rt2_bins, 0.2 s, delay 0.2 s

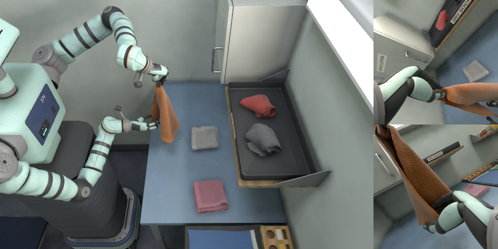R 429 165 200, 59 76 -27, 79 -61 0, 32, tips 13 17 105, 18 61 105, 3 61 105. L 483 160 419, -10 25 -96, -93 -37 0, 0, tips 15 -31 105, 18 -43 106, 3 -41 104. Base. Camera 606 -588 1072, -2 63 -77, 100 1 -2

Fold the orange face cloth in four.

0 128 127 128 128 128 128 155 128 128 128 128 128 128 128 128 128 128 128 128 128 128 128 255 128 128 128 128 128 128 128 128 128 128 128 128
